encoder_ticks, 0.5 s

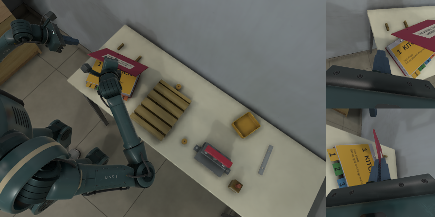R joints 34 38 -44 122 -133 58 -54, 470 -47 955, 53 63 -57, 67 11 74, 4. L joints 18 28 -23 125 -149 81 12, 481 139 923, 62 -33 -71, -47 -88 1, 0. Torso joints 397. Base. Camera 185 -458 1755, 30 14 -94, 57 -82 6
2429,2486,1548,3438,530,2703,1430,4,2252,2370,1789,3465,350,2966,2184,0,397,0,0,2048

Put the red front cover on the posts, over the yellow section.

2202,2539,1548,3472,333,2368,1291,0,2252,2370,1789,3465,350,2966,2184,0,397,0,0,2048
